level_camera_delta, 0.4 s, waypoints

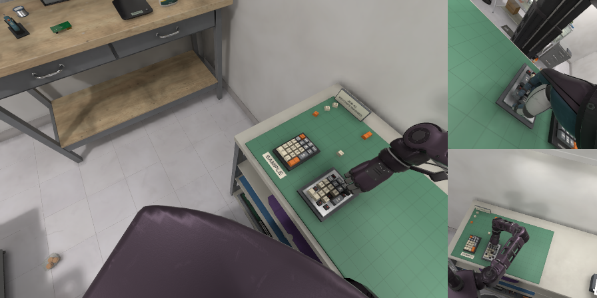R 383 535 153, 10 99 6, -85 12 -52, 10, tips 12 22 104, 13 53 104, 5 37 62, -8 34 55, -18 33 50. Base. Camera 588, 0 89 46, 100 0 0

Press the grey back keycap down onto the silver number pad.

R502492510500510501504t500500500i499509502m500500500r500500500l500500500 B500500500
